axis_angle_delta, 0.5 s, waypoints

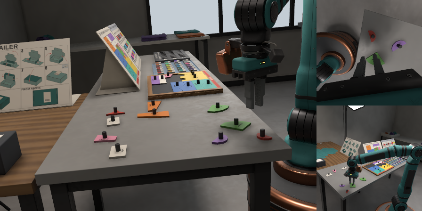R 306 443 77, 1 -1 -100, 76 65 0, 22. Camera 377 1248 331, 21 -93 -30, -98 -19 -9

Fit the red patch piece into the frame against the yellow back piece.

position: -1.8 5.4 -0.4; rotation: 0.67 0.57 -0.48 0.9
